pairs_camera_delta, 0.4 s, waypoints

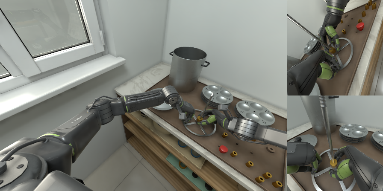R 305 130 647, -56 40 73, 49 -55 68, 36, tips 15 21 124, 23 73 125, 6 73 125, -9 40 66, -22 39 59. L 221 135 661, 1 73 69, -98 14 -13, 0, tips 14 -44 122, 25 -47 122, 6 -52 124, -10 -43 56, -22 -42 51. Base. Camera 1438, 0 -73 -68

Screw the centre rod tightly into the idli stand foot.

R: position x=+2 y=-5 z=+1 rotation rx=+0.8 ry=-14.6 rz=-13.3 grip=+1 thumb thumb_x=+0 thumb_y=+0 thumb_z=+0 index index_x=+0 index_y=+1 index_z=+0 ring ring_x=+0 ring_y=+0 ring_z=+0 little little_x=+1 little_y=+0 little_z=+1 | L: position x=-1 y=+3 z=+2 rotation rx=-0.6 ry=-0.4 rz=+0.2 thumb thumb_x=+7 thumb_y=-29 thumb_z=-17 index index_x=-6 index_y=+9 index_z=-5 middle middle_x=-1 middle_y=+16 middle_z=-10 ring ring_x=+0 ring_y=+0 ring_z=+0 little little_x=+0 little_y=+0 little_z=+0 | base forward=-1 left=+0 turn_left=+0.0
